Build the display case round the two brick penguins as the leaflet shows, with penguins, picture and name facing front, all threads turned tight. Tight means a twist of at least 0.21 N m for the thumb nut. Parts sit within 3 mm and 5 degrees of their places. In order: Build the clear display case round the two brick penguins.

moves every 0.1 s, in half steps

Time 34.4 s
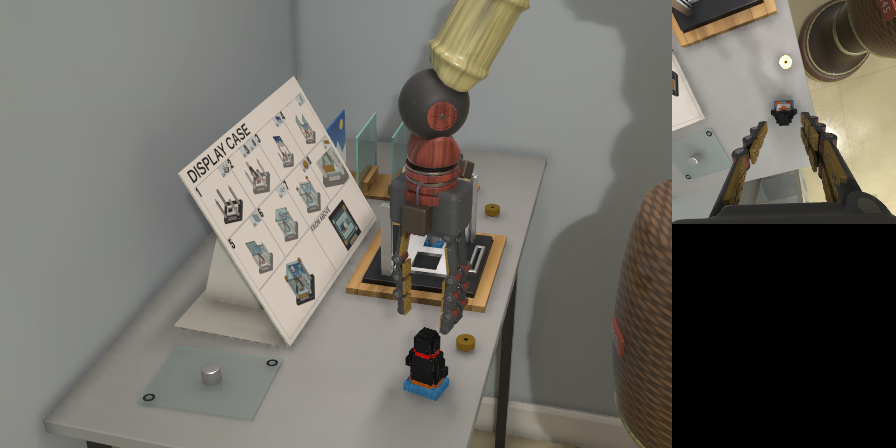C528 R527668504500600500585501448054e585512512

R502546505
R501542504500500500467
R503536503
R503524503
R502512501
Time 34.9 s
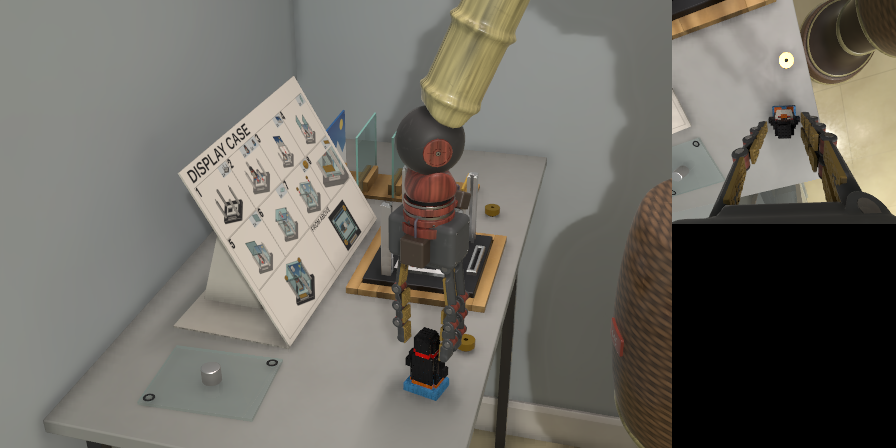C528 R527679504501600501585500448054e578518511

hold
hold
hold
hold
hold
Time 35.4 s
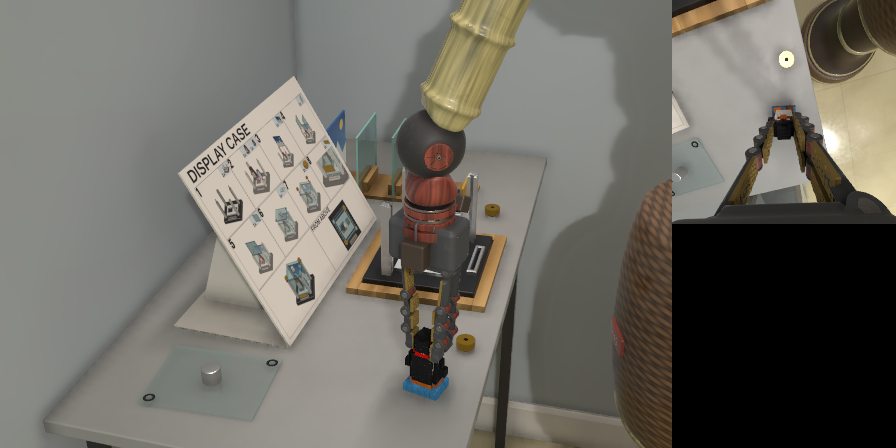C528 R527680504500600501585500448029e577519511

hold
R503474503
R503446503500500500490
R501412503
R502390501
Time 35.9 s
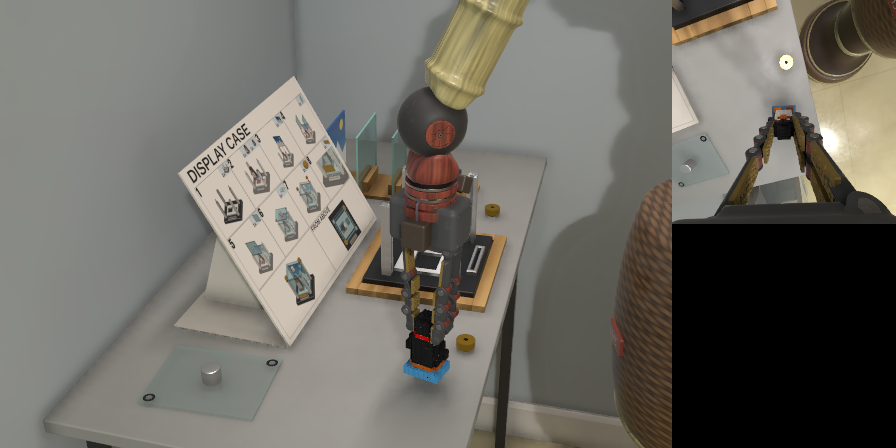C528 R527670504500600501585500448029e584513512

R501374503
R502368507501504498500
R503370527499514497500
R503382550498524499500
R505416580500540500500
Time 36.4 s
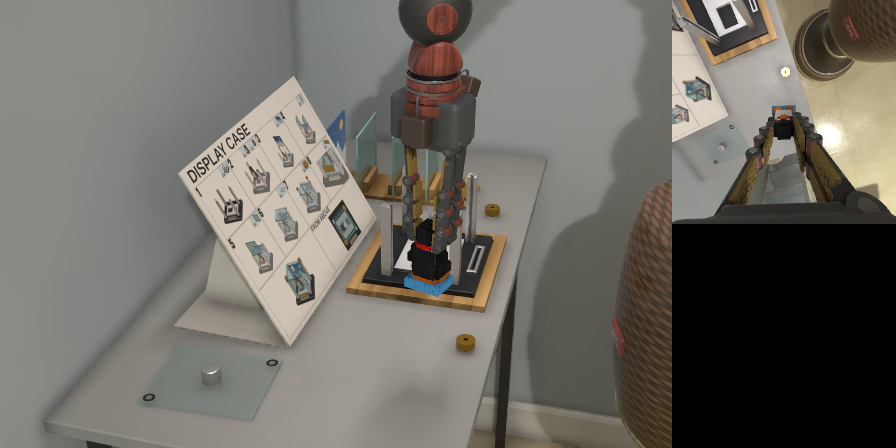C528 R527638509500600500580500441029e606499517

R509452605501552498500
R509480618501558498500
R508492620503560499500
R511498619504560499500
R511500619504560499500
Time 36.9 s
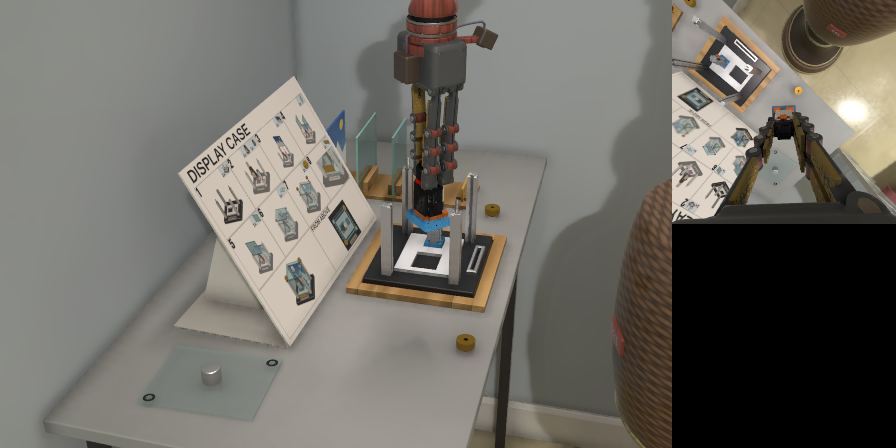C528 R529632537500600499542499409029e610497524

R511498619502560501500
R511498619502560501500
R510504620503560499500
R510516616503558499500
R509550599503550499500
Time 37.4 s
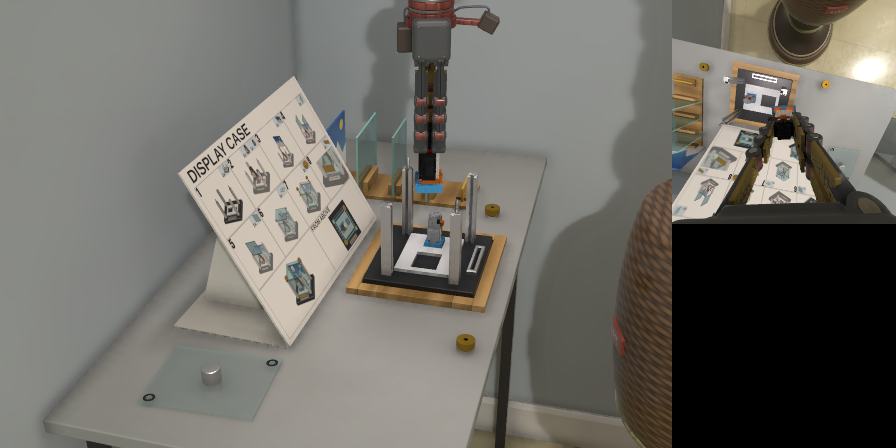C528 R532633568501600499490499401029e606499534

R509586577503540499500
R505610546504524501500
R502614518504510501500
R504598501
R503576497
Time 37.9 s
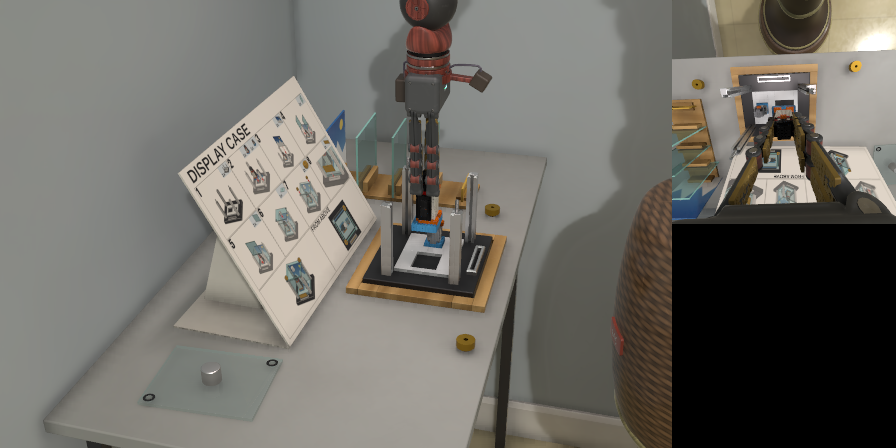C528 R533659579501600500471501404029e592510545

R503550497
R503532499
R503520499
R503516499
R501508498
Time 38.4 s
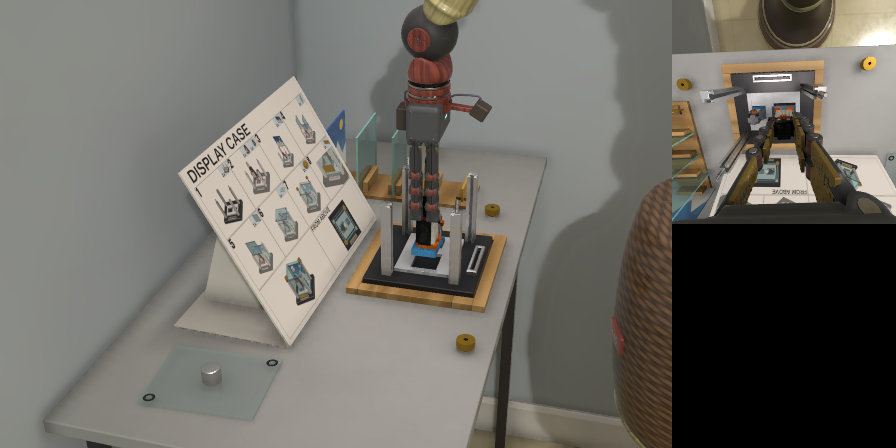C528 R533669579501600501471501404029e587515548

hold
hold
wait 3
R501496496
hold
R503496497
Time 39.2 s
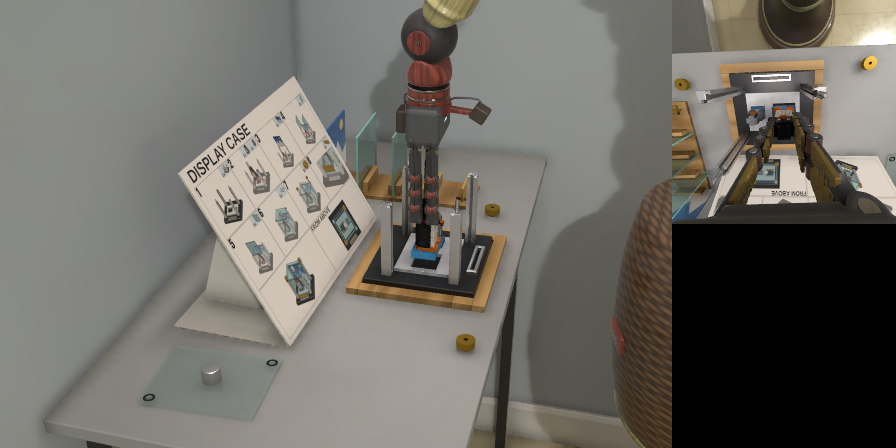C528 R533669578501600501471501404029e586515548

hold
hold
hold
R501500498
R501504498500502500500
R503508499
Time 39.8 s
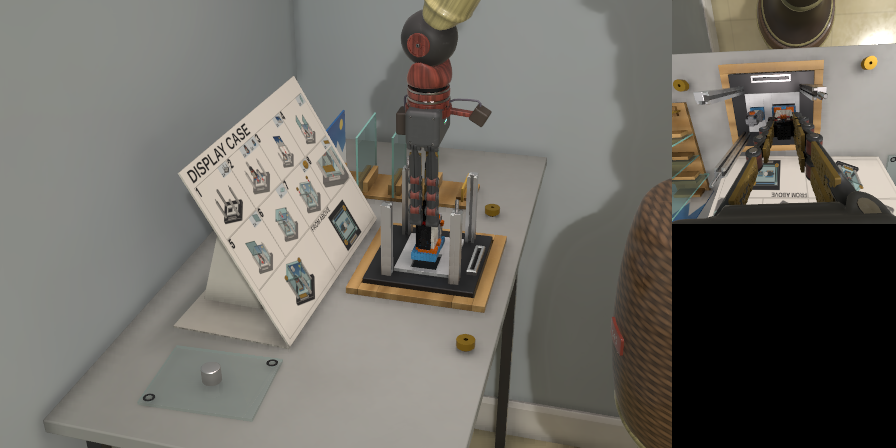C528 R533670578501600501470501405029e586515548

R503508499
R503506499
R501506498
R501506498
R503506499
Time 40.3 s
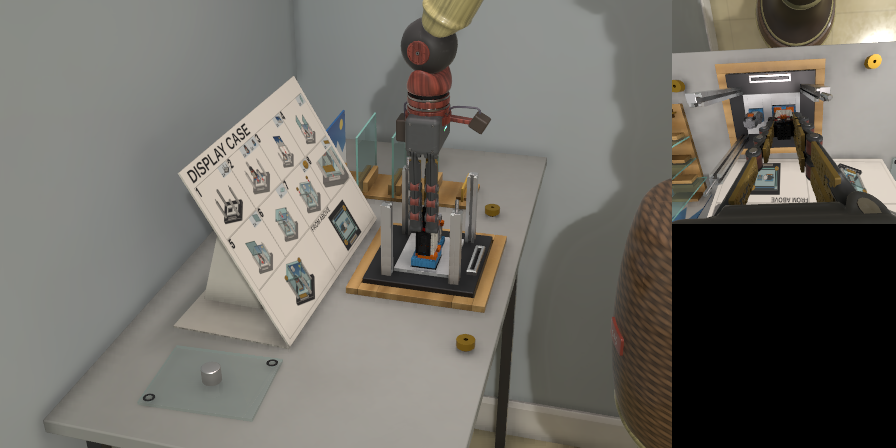C528 R533673578501600501470501405029e584517549

R503506499
R503508499
R503508499
R503506497
R503496499
hold
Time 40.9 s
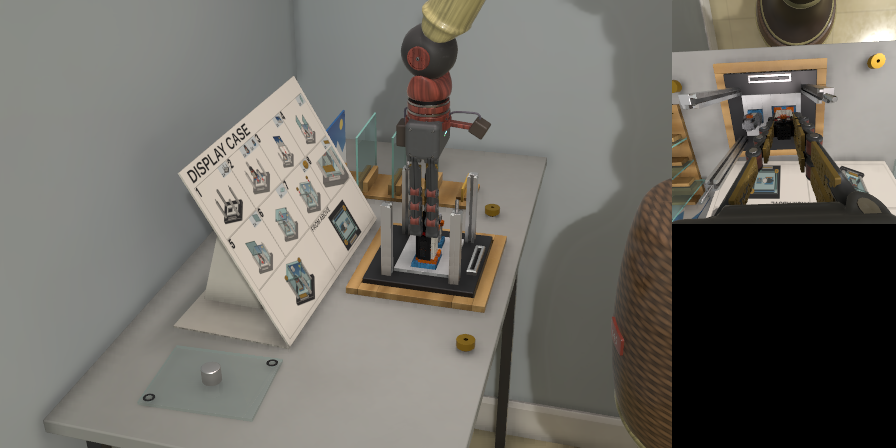C528 R533675578501600500470501405029e583518550

hold
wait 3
R501496498500500500515
hold
hold
hold
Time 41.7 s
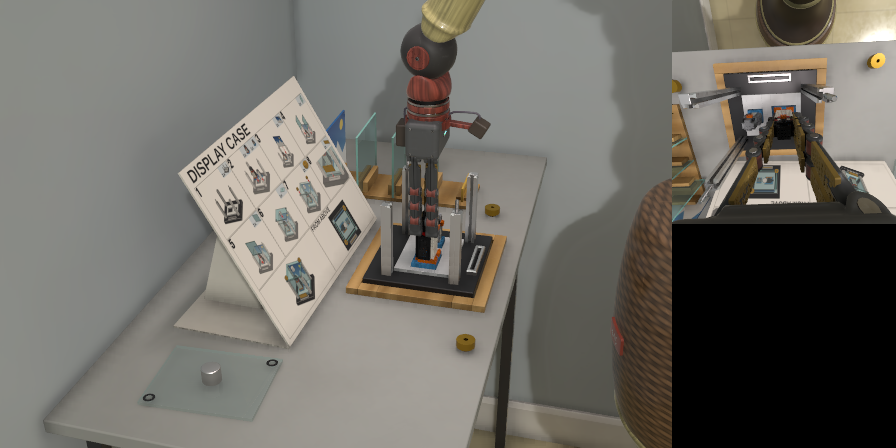C528 R533675578501600500470501405030e583518550

hold
hold
hold
hold
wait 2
R503476497
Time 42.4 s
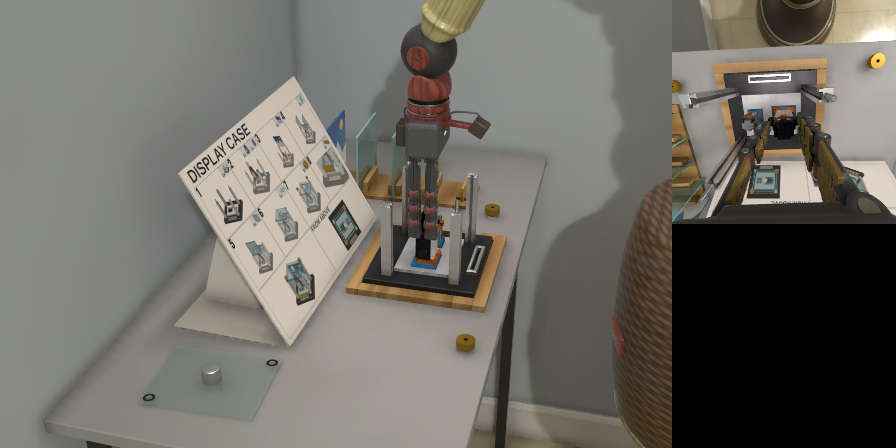C528 R533675578501600500470501405044e583518550

R503452499
R499422502500502500500
R497406509500506500484
R485402535500518500500
R475414563500532500500
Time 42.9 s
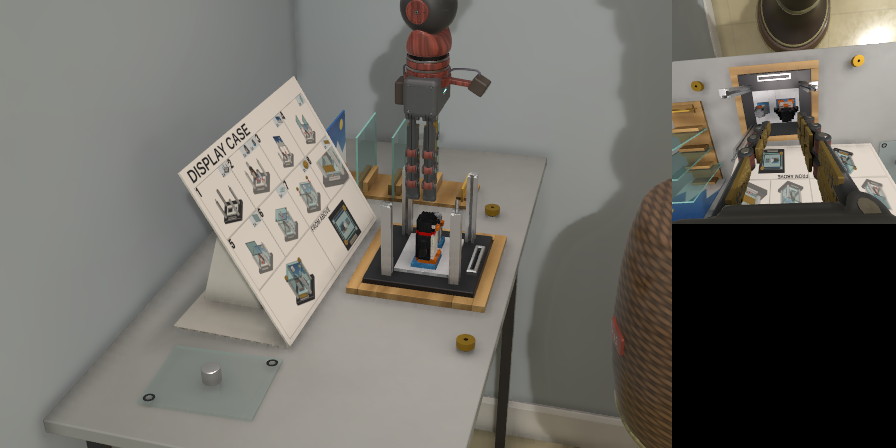C528 R532656581500600501465501406043e593509546

R462446588498544499500
R456476601500552500500
R456492607500556500500
R457492608500556500500
R457492608502554501500
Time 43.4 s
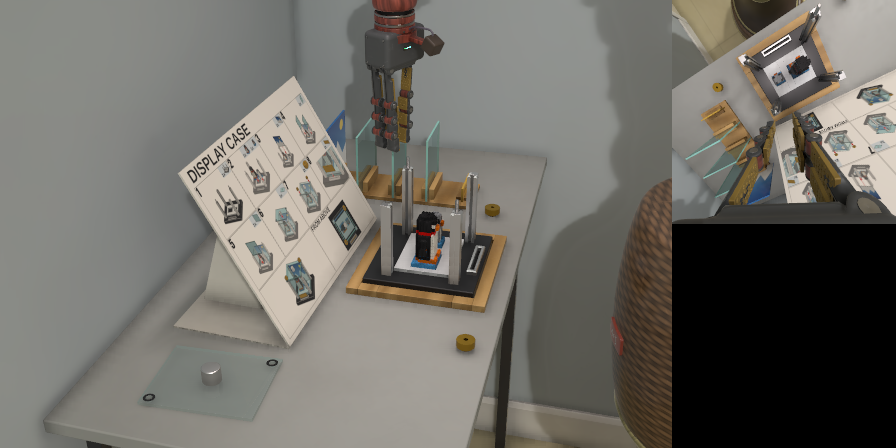C528 R520649607501600499427500432028e586515558

R456492605502554501500
R457494604502554501500
R456494605503554503500
R454494605503554503500
R456492605502556501500
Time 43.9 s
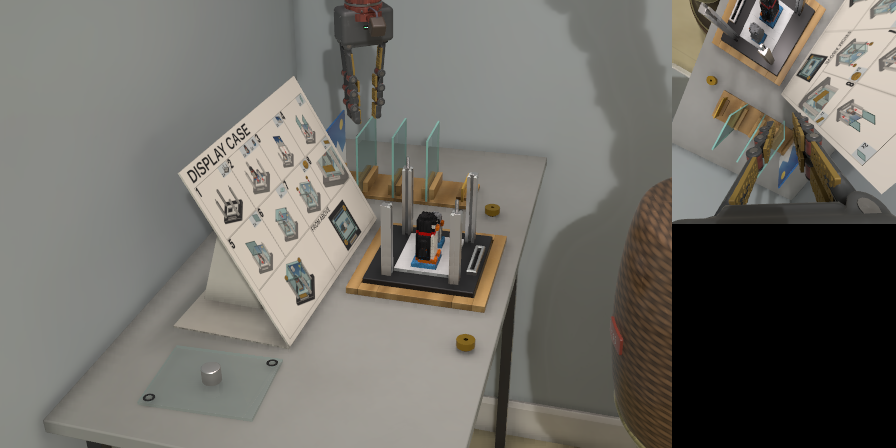C528 R508648636500600499403500475028e577528574

R457492604502554501500
R457494604504554501500
R457496597503552503500
R462504590501546503500
R476524562502532501500
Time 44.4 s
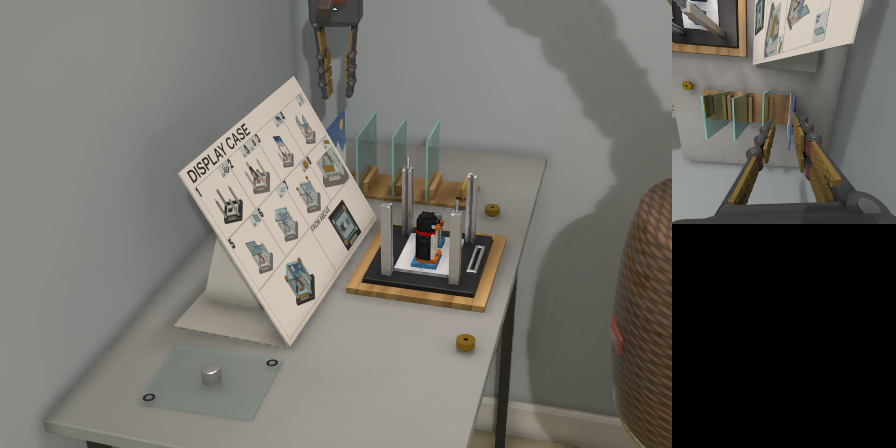C528 R497647663500600499402501522028e568551590

R487546529502516501500
R496546505
R501532498
R503516497
R503506497502500501500
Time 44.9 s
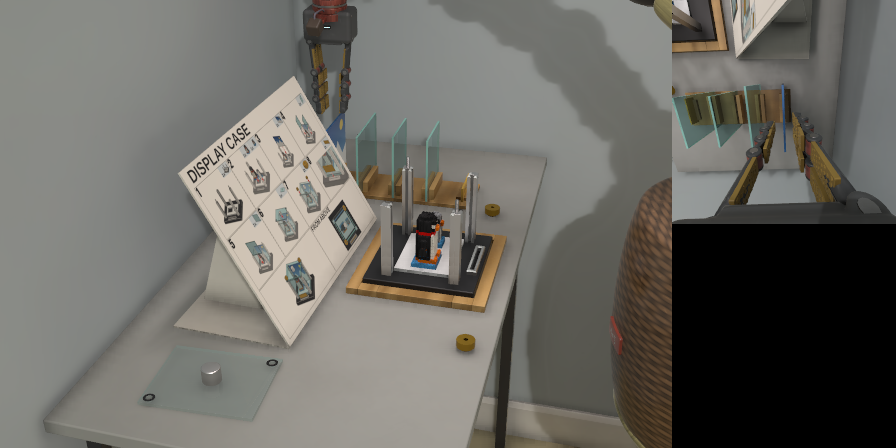C528 R495658667500600499404500529028e566560594

hold
hold
hold
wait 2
R504494495
hold
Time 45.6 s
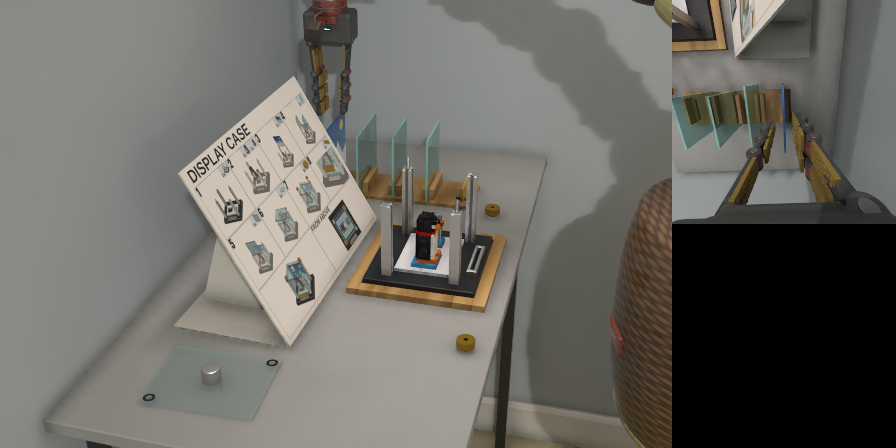C528 R495658667500600500404500529028e566559594

hold
hold
R503510497
R503524497
R503534497498502499500
R501532498
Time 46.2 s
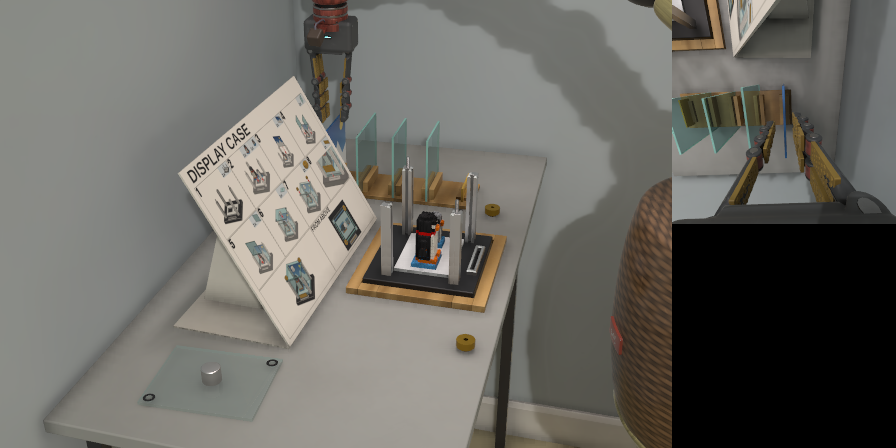C528 R495662667500600499404501529028e565562594

R503532499500500500500
R503528497502500501472
R503522497
R503514497
R503506499
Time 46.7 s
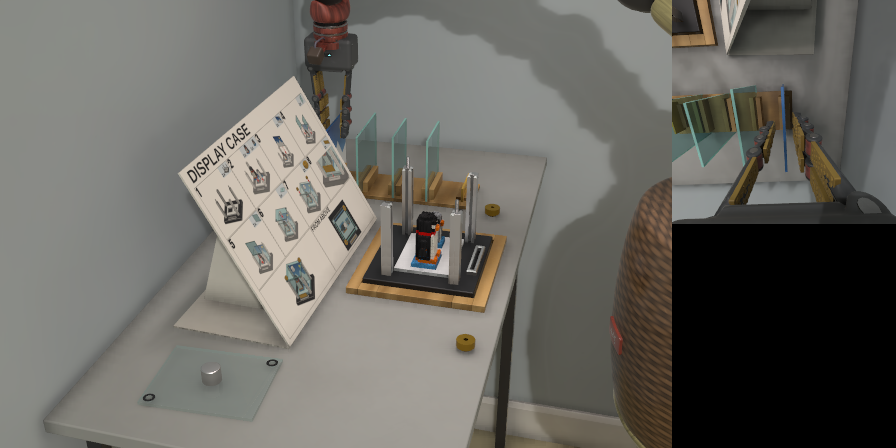C528 R495670667501600500405501530028e564566595

hold
hold
hold
hold
hold
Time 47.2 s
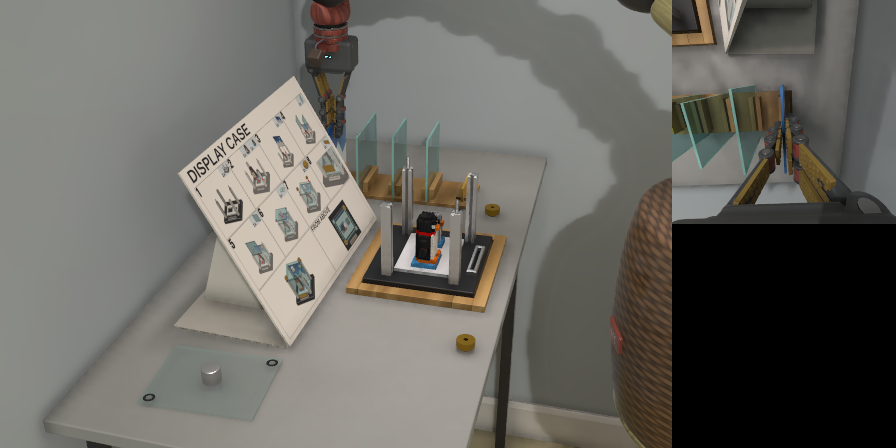C528 R495671667500600500405501530003e564566595

hold
R501474496
R501448496
R503414497
R506398496
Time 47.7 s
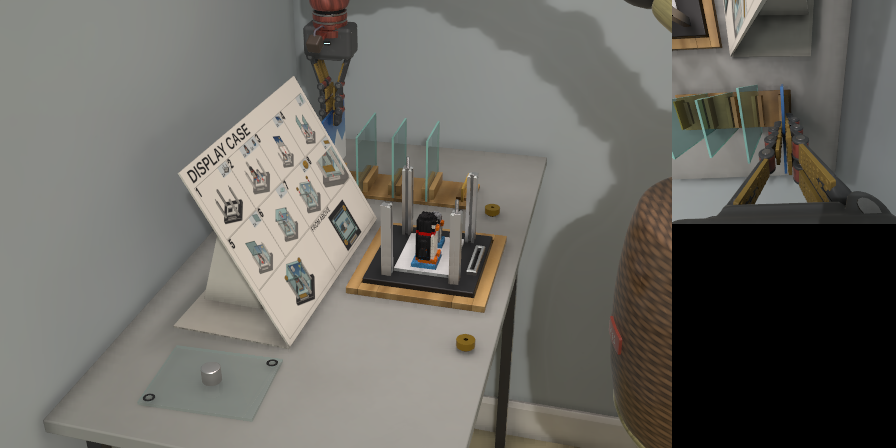C528 R495662667500600500405500530003e565561594

R503386497
R505386493
R506388483
R511392468
R522406444
